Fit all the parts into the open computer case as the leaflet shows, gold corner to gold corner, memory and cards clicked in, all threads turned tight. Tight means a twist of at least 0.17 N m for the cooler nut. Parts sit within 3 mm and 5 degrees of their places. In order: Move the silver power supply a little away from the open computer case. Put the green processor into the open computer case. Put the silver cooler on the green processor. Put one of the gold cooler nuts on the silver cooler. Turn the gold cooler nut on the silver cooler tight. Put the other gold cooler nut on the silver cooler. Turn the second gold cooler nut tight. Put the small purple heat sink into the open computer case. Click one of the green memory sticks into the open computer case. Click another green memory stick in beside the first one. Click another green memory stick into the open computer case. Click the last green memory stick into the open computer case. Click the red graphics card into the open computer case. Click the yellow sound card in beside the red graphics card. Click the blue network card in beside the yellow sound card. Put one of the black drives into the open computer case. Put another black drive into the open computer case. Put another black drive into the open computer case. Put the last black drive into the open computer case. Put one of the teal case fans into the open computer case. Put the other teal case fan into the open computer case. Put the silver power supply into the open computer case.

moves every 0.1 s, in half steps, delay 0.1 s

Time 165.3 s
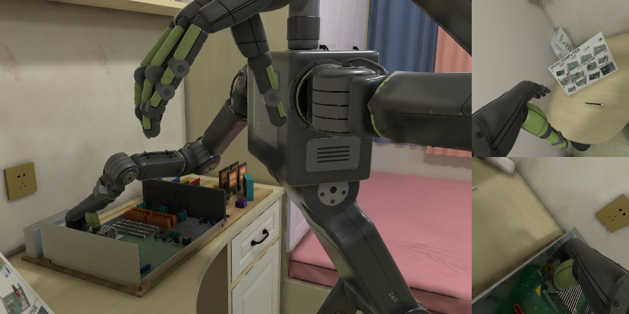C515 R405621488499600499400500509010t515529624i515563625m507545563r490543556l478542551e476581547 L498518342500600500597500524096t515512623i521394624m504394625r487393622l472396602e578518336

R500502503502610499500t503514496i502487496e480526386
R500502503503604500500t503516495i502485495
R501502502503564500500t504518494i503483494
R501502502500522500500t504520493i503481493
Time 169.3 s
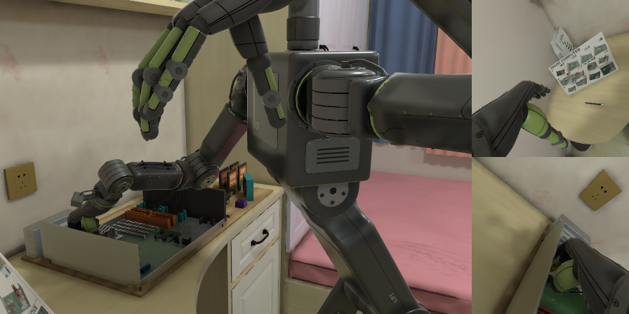C515 R408622488499600500410500544020t515524624i515574625m506543574r490540566l479539559e477586538 L498518342500600501597500524096t515512623i521394624m504394625r487393622l472396602e577518336

R473500531i500494500e489486515
R460498485i500498500
R467498447i500499500
R498496445
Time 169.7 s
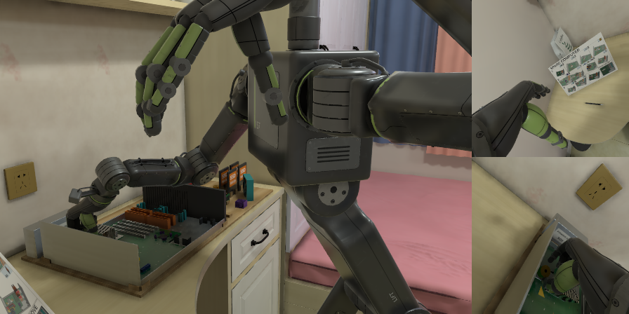C515 R402622487500600500410500544021t512520625i515569625m506543574r490540566l479539559e473585535 L498518343500600500597500524096t515512623i521394624m504394625r487393622l472396602e578518336

R527496473t504505500
R543500519t501501500
R537500555
R505500558
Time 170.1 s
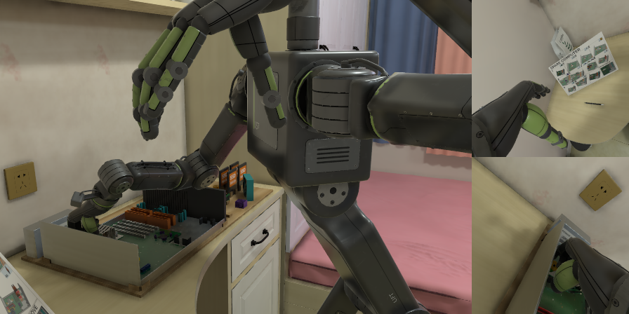C515 R407621486499600499410500544019t515524624i516574626m506543574r490540566l479539559e475586535 L498518342500600501597500524096t515512623i521394624m504394625r487393622l472396602e577518336

R474500533i499494499
R460498485i500498500
R466498446e465494448
R496496446
